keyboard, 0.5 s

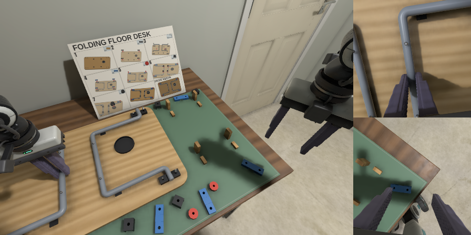R 296 376 257, 0 100 1, 82 0 -57, 78. L -349 488 219, 0 100 0, -90 0 -45, 15. Base. Camera 539, 0 74 67, 100 0 0

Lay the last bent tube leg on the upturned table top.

L> f12 x7
